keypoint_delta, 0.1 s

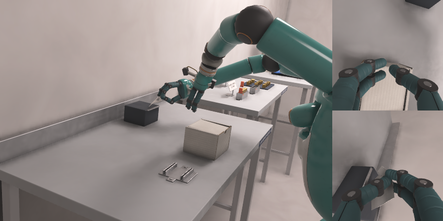R 16 359 1461, -85 28 -45, -25 -96 -12, 0, tips 0 -2 143, 12 4 145, -12 5 145. L 131 328 1231, -18 93 33, 41 -23 88, 4, tips 0 11 146, 12 -10 147, -12 -10 147. Base. Camera 1355, 3 28 96, 100 -9 0

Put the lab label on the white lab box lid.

R534492463502499496501499498t500524484i500479488m500481489 L500500500498502496502499504t500500500i500500500m500500500 B500500500
